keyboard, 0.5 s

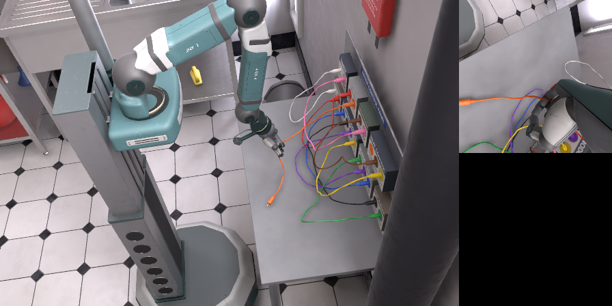R 27 1225 993, 50 70 -51, 10 54 84, 0, tips 17 40 109, 19 54 110, 6 44 64. Camera 1359, -10 76 64, 99 13 0

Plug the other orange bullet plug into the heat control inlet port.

> a19 f51 w33 i10 e16 j2 z43 thumb -1 -23 4 index -2 24 4 middle 0 0 7
